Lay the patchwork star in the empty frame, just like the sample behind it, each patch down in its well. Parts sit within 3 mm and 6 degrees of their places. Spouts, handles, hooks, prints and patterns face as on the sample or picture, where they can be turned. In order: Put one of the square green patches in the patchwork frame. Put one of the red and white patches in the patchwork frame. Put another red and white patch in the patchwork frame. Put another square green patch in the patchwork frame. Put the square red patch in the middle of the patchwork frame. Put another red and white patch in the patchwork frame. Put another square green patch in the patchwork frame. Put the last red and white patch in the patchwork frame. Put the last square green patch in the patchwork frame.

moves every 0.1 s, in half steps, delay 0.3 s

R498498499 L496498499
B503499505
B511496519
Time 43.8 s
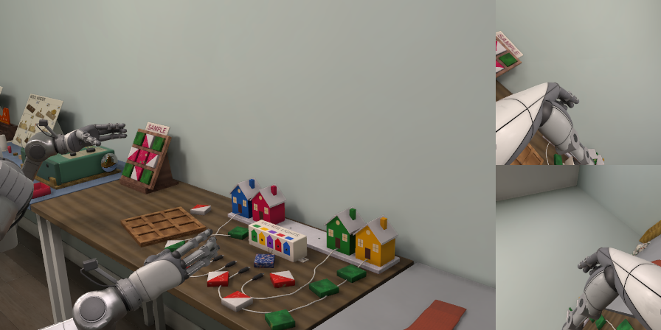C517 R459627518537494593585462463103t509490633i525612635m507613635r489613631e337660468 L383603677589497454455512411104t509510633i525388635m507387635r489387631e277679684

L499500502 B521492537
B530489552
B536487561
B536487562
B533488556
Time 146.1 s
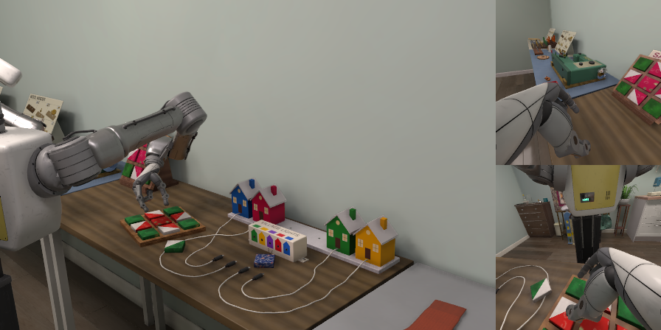C517 R419662672541579454423503436037t513514634i516588635m507547580r489543571e451581648 L321654736554579530552497414038t513486634i516412635m507453580r489457571e239565710

R582486428498482499500
R581484429498480499500
R581486429498480499500e532472440
R581486429498480499500
R582488428498480499500
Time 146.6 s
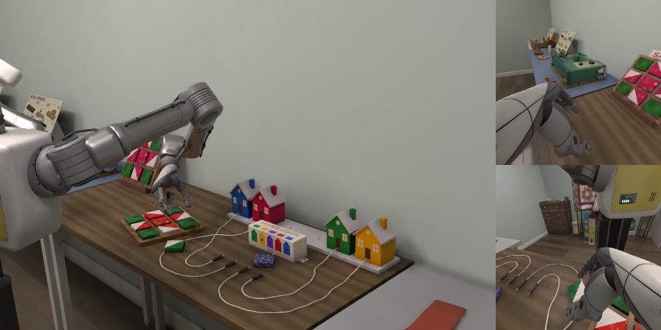C517 R440659654549579463436503423037t513514634i516588635m507547580r489543571e463573631 L321654736554579530552497414038t513486634i516412635m507453580r489457571e239565710

R578488430498482499500
R572490435498482499500
R563490444498484499500
R552492453498488499500
R540494464498490499500
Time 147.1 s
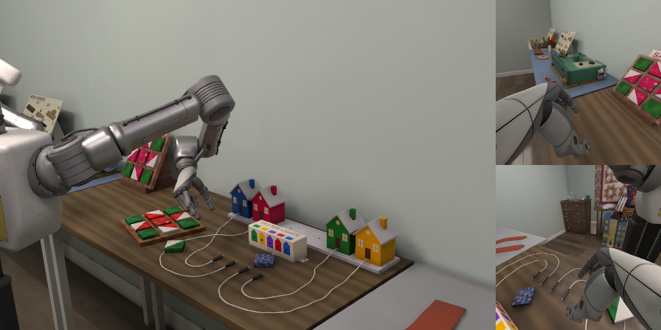C517 R462656636555579472451503413037t513514634i516588635m507547580r489543571e471567612 L321654736554579530552497414038t513486634i516412635m507453580r489457571e239565710

R527494475e503490478
R516496484500496500500
R506496492
hold
hold
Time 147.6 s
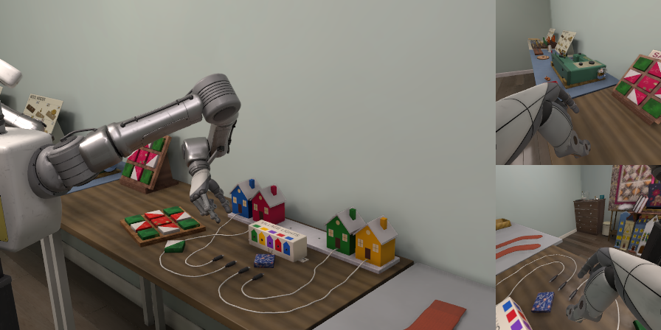C517 R473654627557579477459503409037t513514634i516588635m507547580r489543571e474564602 L321654735554579530552497414038t513486634i516412635m507453580r489457571e239565710

hold
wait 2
R498500499
hold
hold
R498498499
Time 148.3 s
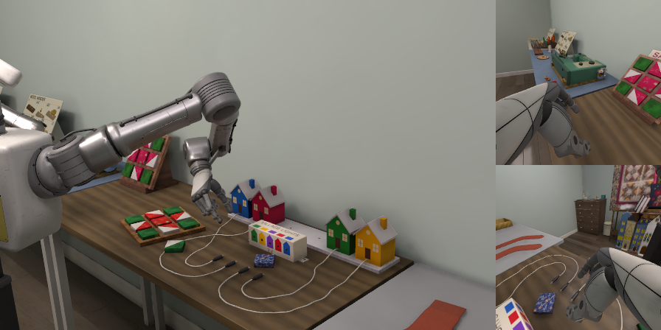C517 R473654626557579477460503409037t513514634i516588635m507547580r489543571e474564602 L321654736554579530552497414038t513486634i516412635m507453580r489457571e239565710

hold
hold
hold
hold
hold
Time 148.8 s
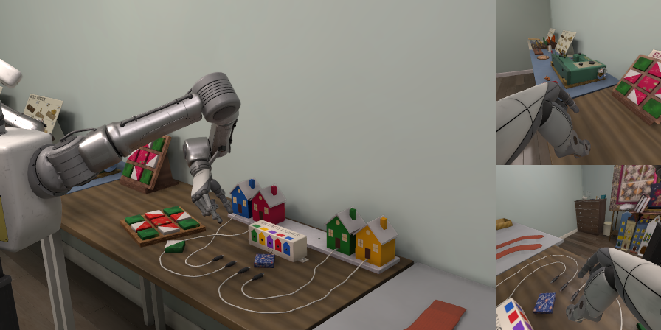C517 R473654627557579477460503409037t513514634i516588635m507547580r489543571e474564602 L321654736554579530552497414038t513486634i516412635m507453580r489457571e239565710

hold
hold
hold
hold
hold
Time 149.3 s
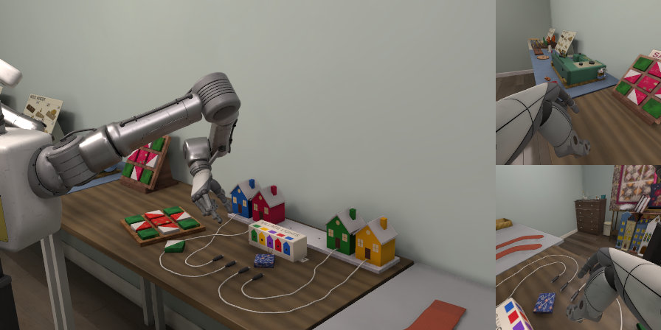C517 R473654627557579477460503409037t513514634i516588635m507547580r489543571e474564602 L321654736554579530552497414038t513486634i516412635m507453580r489457571e239565710

done
